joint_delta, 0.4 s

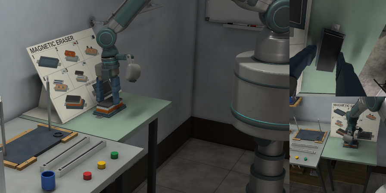R joints -54 60 80 6 48 -62, 377 509 46, -13 -6 -99, -92 -38 14, 59. Torso joints 255. Camera -1016 1556 691, 71 -61 -34, -65 -76 2

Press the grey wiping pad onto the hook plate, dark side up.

R499492508499500502498
